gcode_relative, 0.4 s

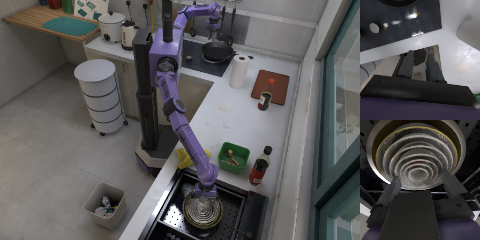R 331 -855 811, 1 -31 -95, 100 2 0, 94. L 330 312 1080, 0 0 -100, 71 -70 1, 30. Base. Camera 256 -1386 1899, -6 71 -70, 99 10 2

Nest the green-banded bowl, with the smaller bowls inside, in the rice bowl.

T1 G91 G1 X0.5 Y3.3 Z11.1
